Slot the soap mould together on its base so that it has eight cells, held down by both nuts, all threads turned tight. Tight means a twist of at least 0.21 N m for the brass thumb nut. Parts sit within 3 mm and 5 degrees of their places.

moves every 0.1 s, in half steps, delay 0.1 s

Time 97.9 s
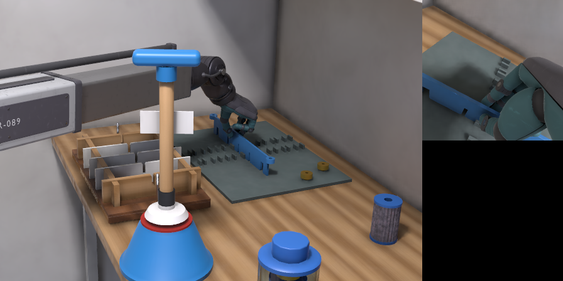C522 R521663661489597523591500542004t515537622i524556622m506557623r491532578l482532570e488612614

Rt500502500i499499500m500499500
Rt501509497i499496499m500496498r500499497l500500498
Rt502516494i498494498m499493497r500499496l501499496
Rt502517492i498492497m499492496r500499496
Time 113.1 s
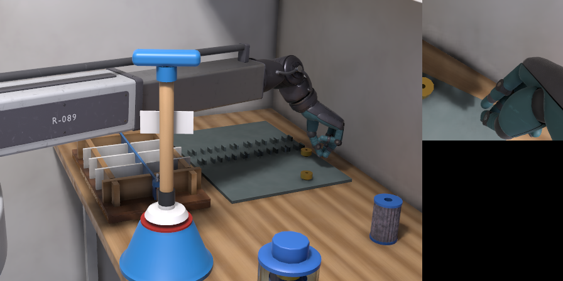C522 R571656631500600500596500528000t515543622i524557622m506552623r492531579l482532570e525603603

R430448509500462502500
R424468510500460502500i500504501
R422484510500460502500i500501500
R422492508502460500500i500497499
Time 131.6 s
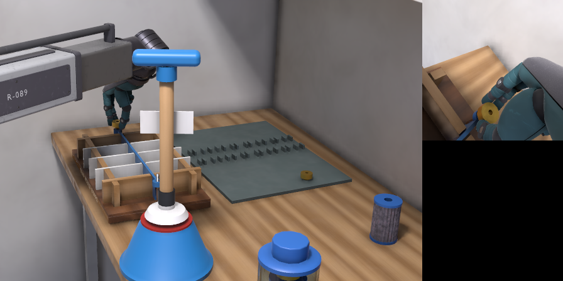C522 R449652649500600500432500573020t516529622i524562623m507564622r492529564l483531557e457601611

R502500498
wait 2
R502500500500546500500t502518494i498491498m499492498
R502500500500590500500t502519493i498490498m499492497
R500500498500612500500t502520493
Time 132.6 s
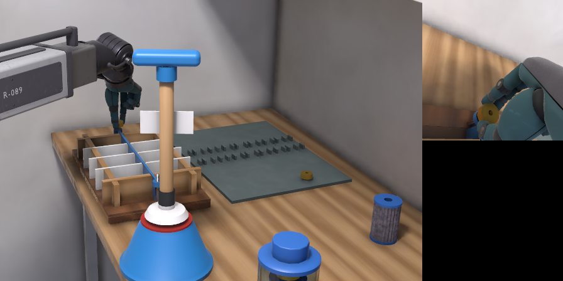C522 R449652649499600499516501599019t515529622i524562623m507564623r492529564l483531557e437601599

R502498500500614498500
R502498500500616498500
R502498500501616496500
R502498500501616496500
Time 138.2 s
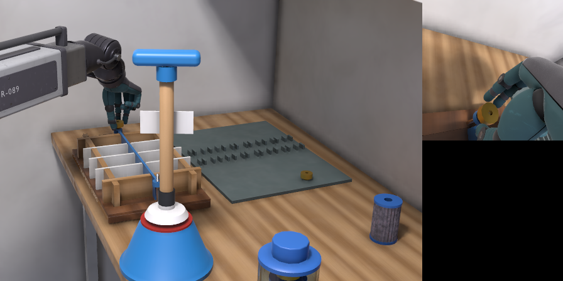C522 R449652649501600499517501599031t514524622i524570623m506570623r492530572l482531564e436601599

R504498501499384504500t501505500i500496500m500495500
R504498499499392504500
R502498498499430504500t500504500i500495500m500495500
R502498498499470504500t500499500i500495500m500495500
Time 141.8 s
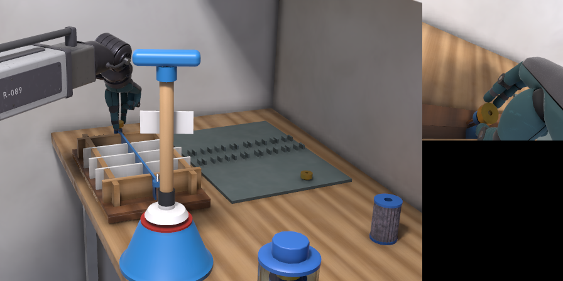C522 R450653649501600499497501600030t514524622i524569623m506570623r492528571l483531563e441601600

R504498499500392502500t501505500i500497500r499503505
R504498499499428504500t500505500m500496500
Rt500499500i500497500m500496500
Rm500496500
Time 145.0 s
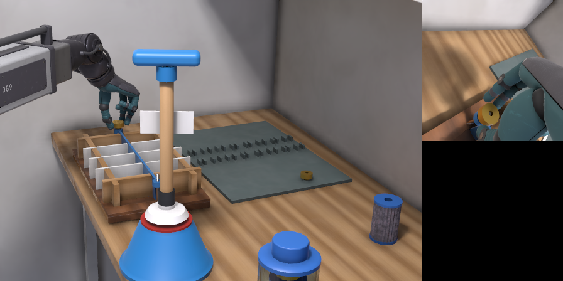C522 R449653650500600499555501584031t513523622i524569623m506569623r492529570l483531560e427601602

R502498498502384502500i500501500l500501506
R502500498499384504500t501503500i500498500m500498500r500501503l500501506
R502500500499384504500t501506500i500495500m500494500
R502498500499392504500l500500503
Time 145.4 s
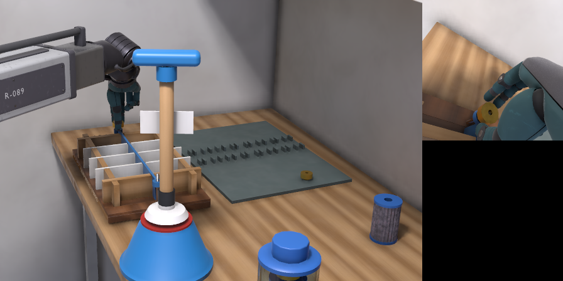C522 R450653649501600499467501594028t515526622i524569623m506569623r492531577l482532569e450601605

R502498500499430504500t500501500i500495500m500494500
R502498498499472504500i500495499m500494499
Ri500499500m500494500
R502498498t500510497i499497499m500497498r500500499l501500500
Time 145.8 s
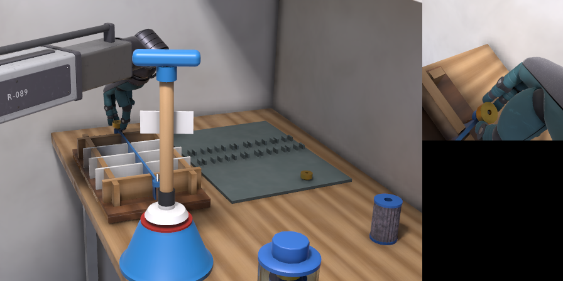C522 R450653650500600500432500573022t515527623i524565623m506563623r492531578l482532570e457601611

R502498498500506502500t501518495i499493499m500494497r500499496l501499497
R502500498500544500500t502523492i498489498m500490495l502499496
R502500498500588500500t501515495i499492498m500493497r500499496
R500500498500610500500t502515495m500493497r500499496l502499496
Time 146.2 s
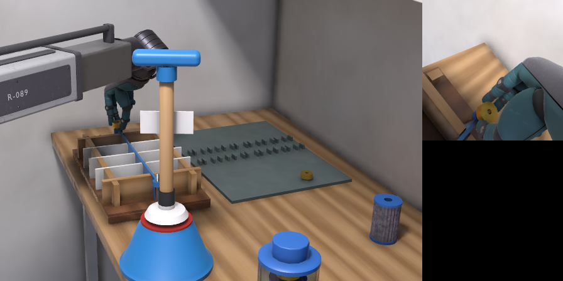C522 R450653650500600500448500585019t514529622i524564623m506562623r492531575l483531567e451601605

R500498500500614500500t503517494i499491498m500492497r500499496l501499496
R502498500502616498500t504520493m500491496r500499496l501499496
R500498500502614498500t505521492i498490497r500499496l501499496
R500498500502614498500r500499496l501500497
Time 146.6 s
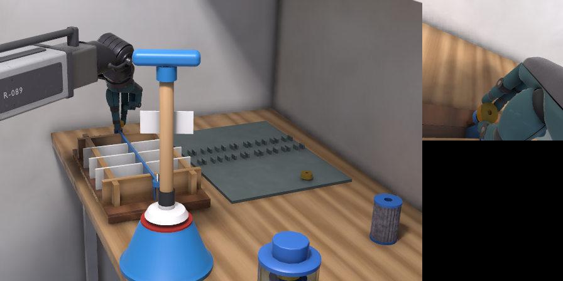C522 R450653649499600499516501599019t514529622i524564623m506562623r492530572l483530563e437601600

R502498500500616498500m499490496r500499496
R502496502500616498500t506520493r500499496l500501498
R502496502500616498500
R502496502500616498500r500500496l500501498
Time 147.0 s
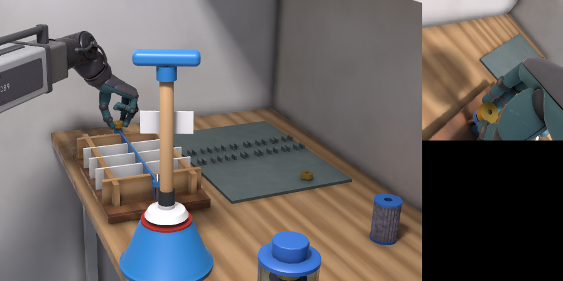C522 R450653649499600500588501548019t514529622i524564623m505562623r492528567l483530559e418601611

R502496502500616498500
R504496503500616498500
R504496503498608498500t504516495i499492498m500493497
R504496503498568498500t502505498i500497499m500498499r499500500
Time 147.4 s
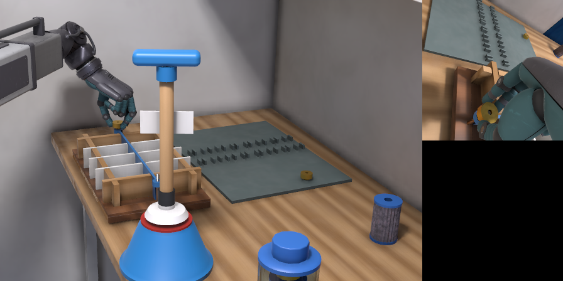C522 R450653649500600501595501469019t514529622i524564623m505562623r492528565l483531557e416602631

R504496503498520500500t501500500i500501500m500501500r500500501
R504496503500460502500t501499500
R504498503500416502500t501499500i500501500
R502498498498392500500i500502500m500500499
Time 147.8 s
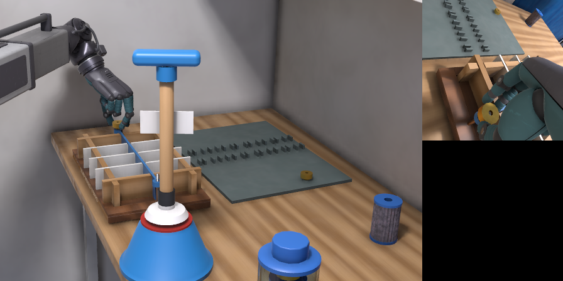C522 R450653650500600500592500461022t513528622i524565623m505565623r492528566l483531557e416601632

R502500498500388498500t500497500i500504500m500502499
R500500498500386500500t500496499i500505500m500506499r500500503l500500502
R502500498500386500500m501505500r499501506l499501505
R502500498502384500500t501499500l499500505
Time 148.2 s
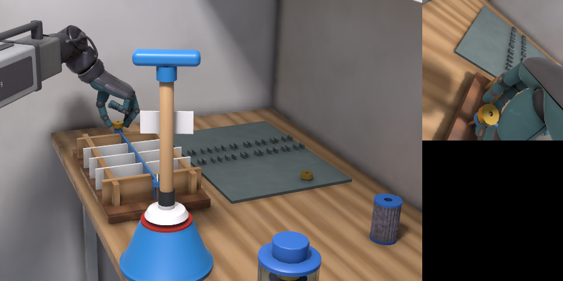C522 R450653650500600499593501537028t514525622i524568623m505567622r492528567l483531557e418601612

R502500498502386502500t501501500r499502508l499500509
R502500498502386502500r500502506l500501509
R502500498502386502500t500501500r500502505
R502498500502384502500l500501502
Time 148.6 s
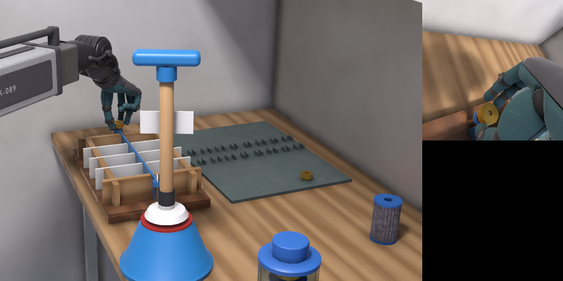C522 R450653649500600499537501593031t515524622i524570623m506570622r491530576l482531567e431601600

R502498500500384502500t500501500m500499500l500501502
R502498500499384504500t500504500i499497500m500496500
R502500498499392504500t500504500
R502498500499430504500t500504500m500496500l500500501
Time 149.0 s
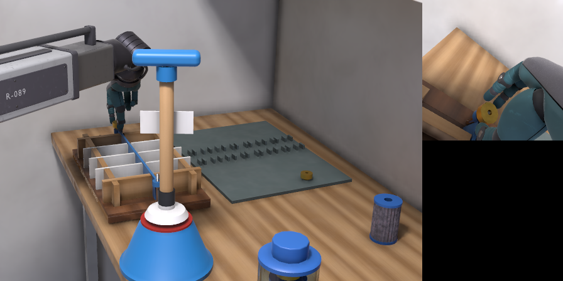C522 R450653649502600500457501590029t515525622i524570623m506569622r492531578l482532570e450601605

R502498500499472504500t500501500i500497500m500496500
Rt500499500i500497500m500496500
R502500498i500497500m500496500
R502500498500506502500i500497500m500501500
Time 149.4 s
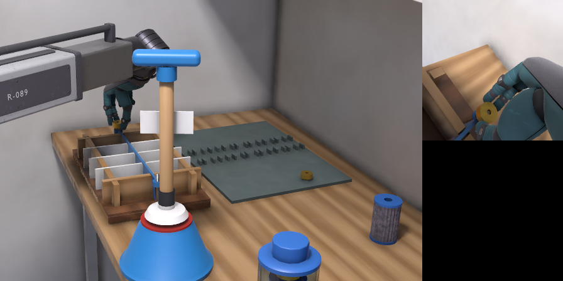C522 R450652650500600500432500573024t515526622i523566623m506564623r492532578l482532570e457601611

R502500498500544500500i500497500
R502500498500588500500t500505499i500499500m500498499
R500500498500610500500t501512497i499496499m500493498r500499497l501500498
R502498498500614500500t501519494i499492498m500490497r500499496l501499496
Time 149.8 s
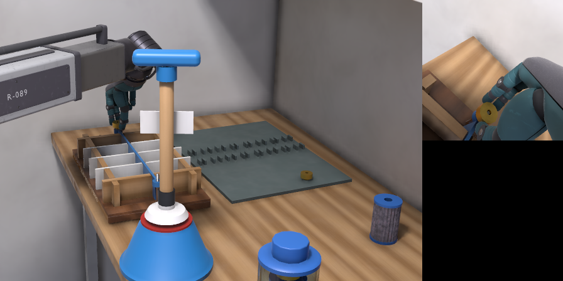C522 R450653650500600500457500590023t515526622i524565623m506565623r492532578l482532570e451601605

R502498500500614498500t503519494i499491498m500490497r500499496l502499496
R500498500502616498500t503519494i499491498r500499496l502499496
R500498500502616498500i498491498r500499496l502500496
R500498500502616498500t504519493m499490496r500499496l501499496
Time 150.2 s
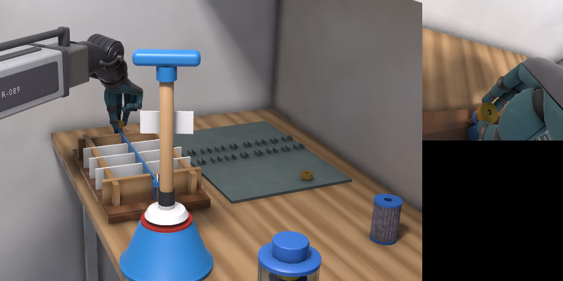C522 R450653649499600499536501593019t514529622i524563623m506562623r492530574l483531566e433601600

R502496502501616496500r500499496l501499496
R502496502501616496500r500499496l500499496
R502496502500614498500
R502496502500616498500r500499496
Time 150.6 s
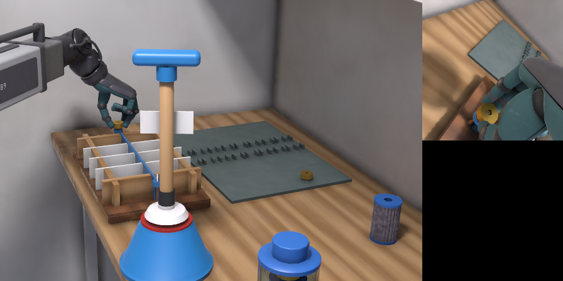C522 R450653649499600500596501528019t513529622i523563623m505562623r492529570l484530560e416601616

R504496503500616498500t505519494r500499496l500501498
R504496503500608498500t504515495i499493498m500493497r500500497l500501499
R504496503498568500500t502505499i500498500m500497499r500501500l500500501
R504496503498518500500t501500500i500501500m500501500r500501502l500500501
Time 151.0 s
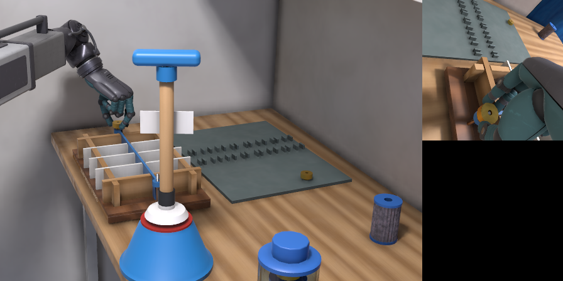C522 R450653649500600501589500454019t513529622i523563623m505562623r492528566l483531557e417602634

R504498503498460500500t501499500
R502498502500416500500i500501500l500500501
R502500500500394502500t501499500i500501500m500500499
R502500498500386500500t500497500i500503500m500502500
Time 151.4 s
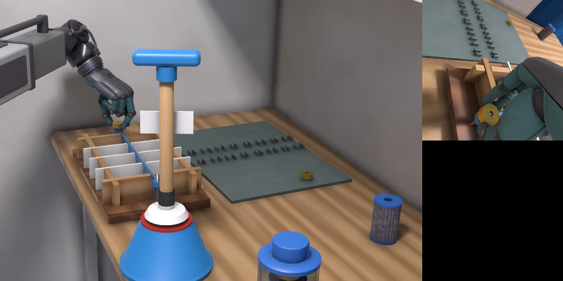C522 R450653650500600500599500487023t513527622i523565623m505565623r492529568l483530559e416601622

R500500498500386500500t501496500i500505500m500506499r500500503l500500502
R500500498500386500500t501496500m501506500r499501506
R502500498502386500500t501499500r499501507l500501508
R502500498502386502500t501501500r499502506l500501508
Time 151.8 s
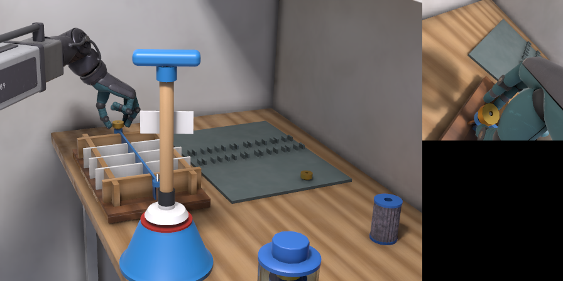C522 R450653650500600499583501556031t514523622i523569623m505569623r492529571l483530560e420601608

R502500498502386502500t501502500l499501507
R502498498502386502500r500501502l499501505
R502498498502386502500l500501503
R502498500500384502500t500502500i501496500m500498500
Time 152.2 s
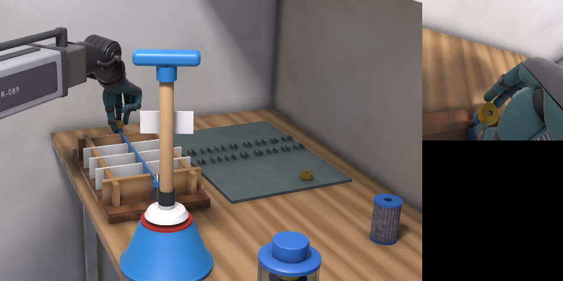C522 R450653649501600499517501599031t515524622i523570623m506571623r491531578l482531568e436601600

R502500500499384504500t500505500i501493500m500495500
R502500500499390504500i500493500l500501501
R502498498499428504500t500505500i500493499m500495500
Rt500499500i500498500m500495500
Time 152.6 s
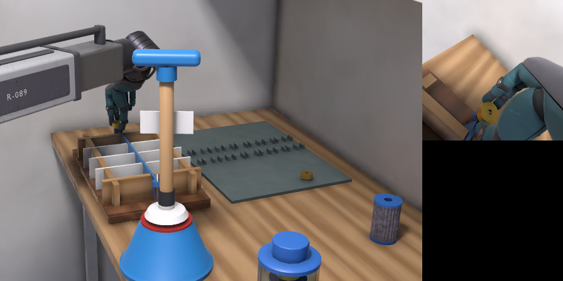C522 R450653650501600501435500576024t515527622i524565623m506566623r491531578l482532570e456601610

Rm500495500
Rt500502500i499498500m501500500
R502500498500508502500t501510498i499494499m500497498r500499498l501500500
R502500498500544502500t501517495i498491498m500494497r500499496l501499496
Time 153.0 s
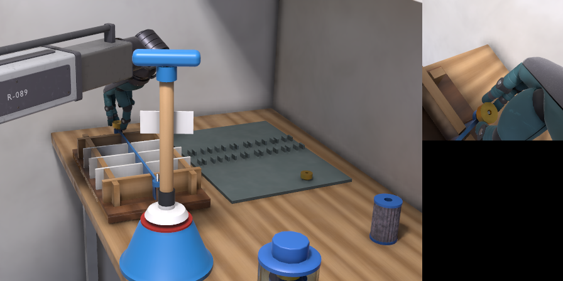C522 R450653650500600500432500573023t515526622i524565623m506564624r491531578l482532570e457601611

R502500498500586500500t501515495m500493497
R502500498500610500500t502515495i498490498m500493498r500499496l501499496
R502498500500614498500t503517494i498489497m500492497r500499496l501499496
R502498500502614498500t504518494i498488497m499491497r500499496
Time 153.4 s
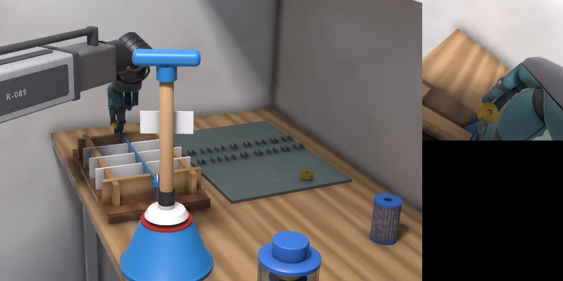C522 R450653649499600499486501599019t514529622i524564623m506563623r491530574l483531565e442601601

R502498500502616498500t504520493i498487497m499491496r500499496l501500496
R502498500502616498500i498488497r500499496l501500496
R502498500500614498500r500499496l501500496
R502498500500614498500m500492497r500499496
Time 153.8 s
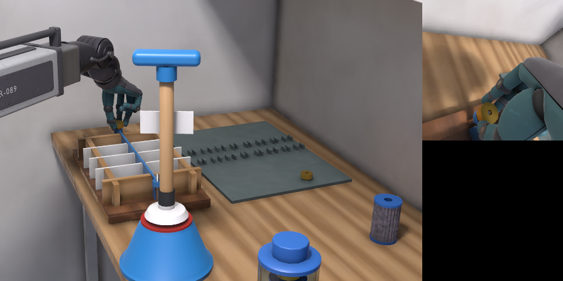C522 R450653649499600500554501584018t514529622i525562623m505562622r492529571l483531561e428602601

R502496500500616498500t504521492r500500496l500500498
R502496500500616498500r500500496
R502496502498616498500
R502496502498616498500
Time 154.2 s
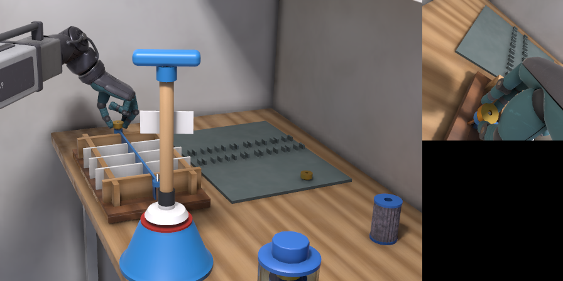C522 R450653649499600501598501519018t513529622i525562623m505562622r492529567l483531557e417602615

R502496502498608498500t505516495i498492498m500494498r500500498
R502496500498568500500t502505499i499498500m500498499r500500499
R504496503498518500500t501500500i500501500m500500499r500500501
R504498501498460502500t501499500m500500499
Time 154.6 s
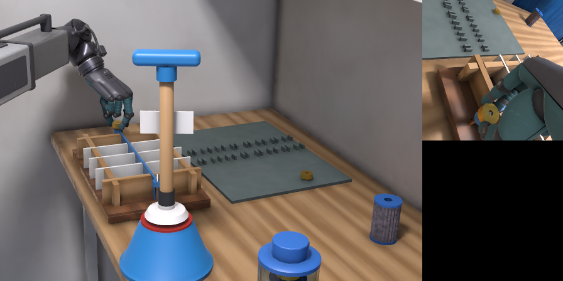C522 R450653649500600501587500452019t512529622i524562623m505563623r492528566l483531557e417602634

R502498500498416502500t501499500i500501500
R502498498500392500500t501499500i500501500m501500500
R502500500500386500500t500497500i500503500m500502500r500500499
R500500498500384500500t500495499i500507500m500506500r500501503l500500502
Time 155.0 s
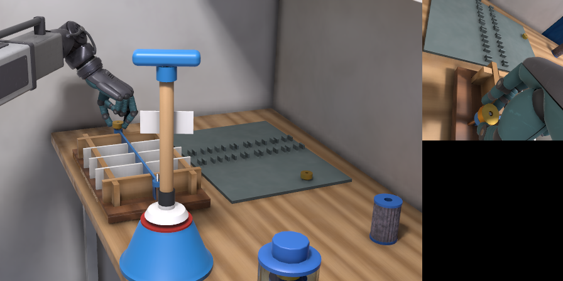C522 R450653650500600500600500507024t514525622i524564623m506565623r492528567l483531557e416601617

R500500498500386500500t501496499m500505500l500500505
R500500498502386500500t501499500r499503506l499501510
R502500498502386502500t501502500i499502500m501501500r499502505l499501507
R504500499502384502500r500502505l500500504
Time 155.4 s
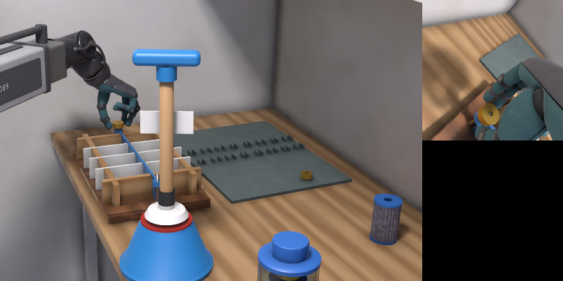C522 R449653650500600499571501571033t514522622i524570623m506570623r492530571l483531562e423601604

R504500499502384502500t501502500l500501502
R502500498502386502500r500500502l500501502
R502498500500384502500t501501500i500497500m500499500r500500503l500501505
R502498500500384502500t500505500i500494500m500495500
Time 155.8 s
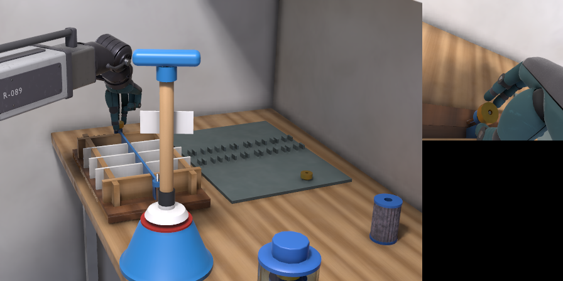C522 R450653649501600499487501599031t515525622i523571623m506570623r491531576l482532567e446601602

R502498500499390504500i500493500
R502498498499430504500i500493499m500495500
R502498500499470504500t500499500i500493499m500495500
Ri500498500m500495500
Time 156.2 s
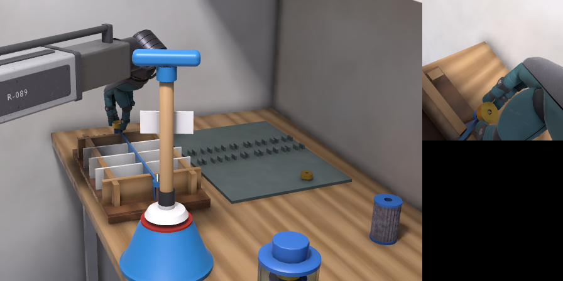C522 R450653650501600500434501575023t515527622i524565623m506566623r492532579l482532570e456601610

Rt500504499m500499500
R502500498500508500500t501513496i499496499m500498498r500499497l500500498
R502500498500546500500t501517495i499493498m500496497r500499496l501499496
R502500498500588500500m500494497l502499496
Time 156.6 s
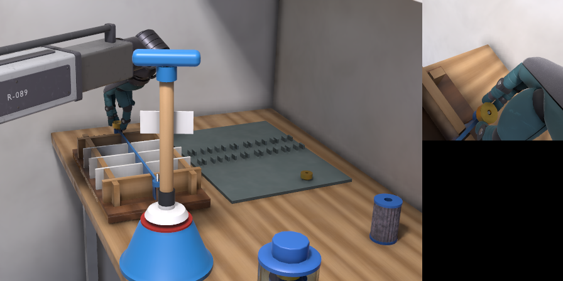C522 R450653650500600500433500574022t516527622i524564623m506564623r492531578l482532570e457602611

R502498498502610500500r500499496l502500496
R502498500502614498500t502516495i498492498m499492497r500499496l502500496
R502498500502614498500t503518494i498491498m499491497r500499496l501499496
R502498500502614498500t503520494i498490498m499490497r500499496l500499496
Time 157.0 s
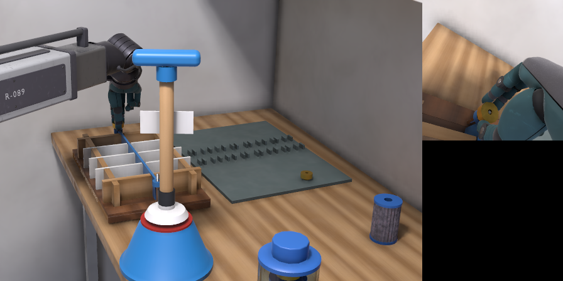C522 R450653649499600499496501600020t514529622i524563623m507564622r492530574l484531564e442602600

R502498500502614498500r500499496l500499496
R502498500500614498500r500499496
R504498503500616498500r500499496l500500498
R504498503500616498500t504519493r500499496
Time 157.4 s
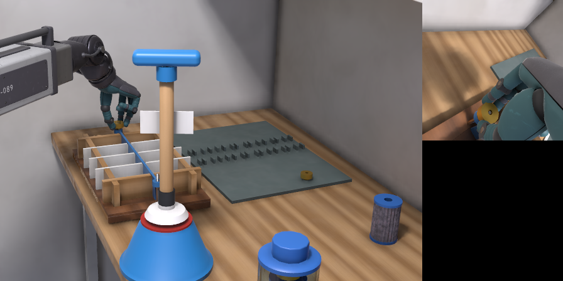C522 R450653649499600500570501572019t514529622i524563623m506564623r492529569l484530559e424602603

R504496501500616498500
R504496501498616498500t505520493r500500496l500501499
R504496501498616498500
R502496502498608498500t504516495i499494498m500493497r500500498
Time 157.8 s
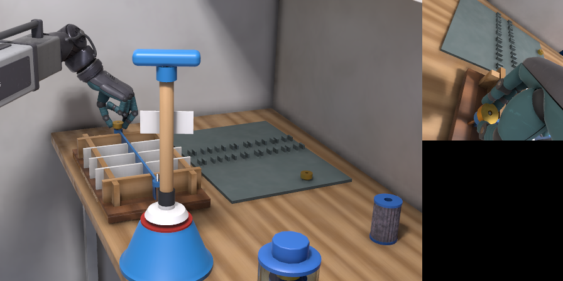C522 R450653649499600501600501498019t514528622i524562623m506563623r492528566l483530558e416602621

R502496502498568500500t501505499i500498500m500498499r500500501l500500501
R504498503498518500500t500499500i500501500m500500499
R504498501498460502500m500499500
R502498500498416502500t500499500i500501500m500500499l500499501
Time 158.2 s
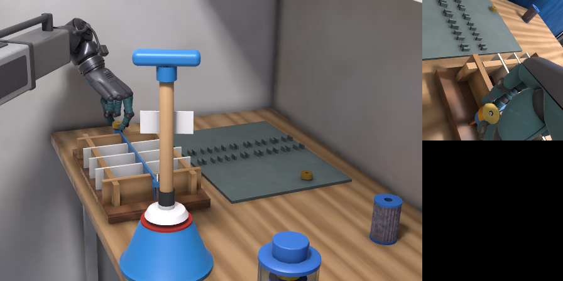C522 R450653650500600501587500451021t514528622i524563623m506565623r492528566l483531557e417602635

R502500498498392500500t500499500i500501500
R502500498500386500500t500497500i500503500m500503500
R500500498500384500500t500495499i500507500m500506500r500500503l500500502
R501500496500384500500t500496499m500505500r500502505l500501505
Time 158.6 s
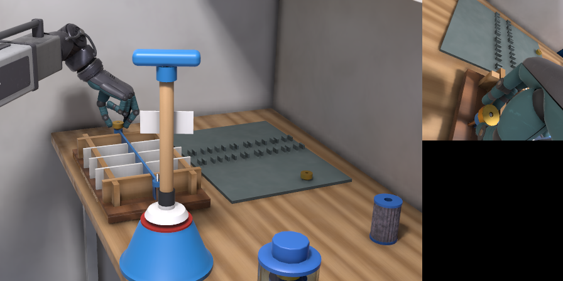C522 R450653650499600499598501517025t514525622i524564623m506566622r492528567l483530558e416602617

R503500496502384500500t501499500r500501505
R502500498502384502500t501502500r499502508l500502510
R502500498502386502500r499502506l500502507
R504498499502386500500l500502506
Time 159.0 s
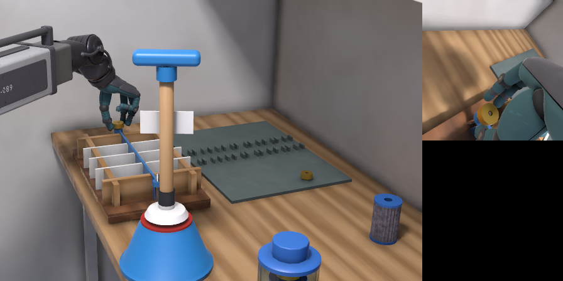C522 R450653650500600499554501584033t515523622i524570623m506571623r492529573l482531564e427602602

R504498501502386502500r500501502
R502498500500384502500t500501500i500498500m500499500l500500502
R502500500500384502500t500505500i500495500m500496500l500500502
R502498498501390504500i500495500
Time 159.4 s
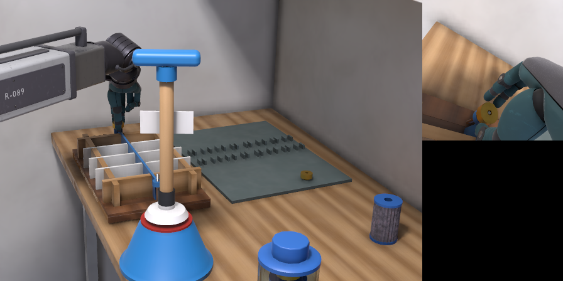C522 R450653650501600499467501594031t515525622i524570623m506571622r491531578l482532570e450601605

R504498499501428504500t500504500i500494500m500496500
Rt500499500i500494499m500496500
Ri500499500m500496500
Rm500496500
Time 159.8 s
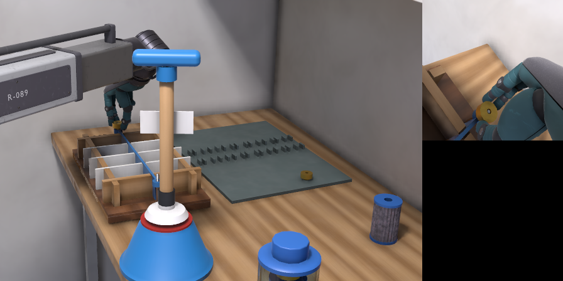C522 R450653650500600501432500573023t515527622i524565623m506566623r491531579l482532570e457602611

R502500498500506502500t500499500m500496500
R502500500500544500500m500496500
R502500500498588500500t501508498i499495499m500498499r500500498l500500499
R501498496500610500500t501515496i499491498m500495497r500499496l501499497
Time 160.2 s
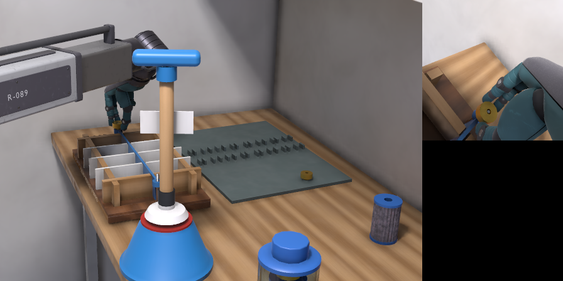C522 R450653650500600500441500581023t515525622i524565623m506562623r491531579l482532570e455602609

R501498496502614498500t502521493i498489497m500491495l501499496
R500498498502616498500r500499496l502499496
R500496500502616498500t504519494i498489498m499490496r500499496l502500496
R500496500502614498500r500499496l502500496
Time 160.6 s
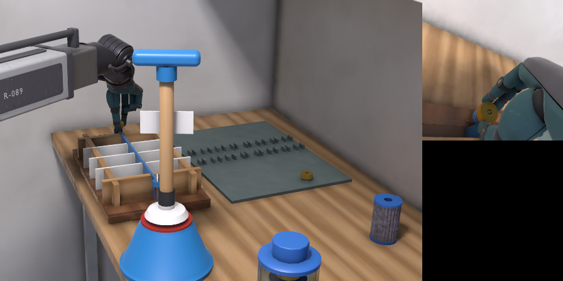C522 R450653649499600499526501596020t513528621i524563623m506562622r492530575l483531566e433602600

R500496502502614498500t505519494r500499496l501499496
R502496502502616498500r500499496l500499496
R502496502500616498500
R502496502500616498500t506520493i499491498r500499496l500500498
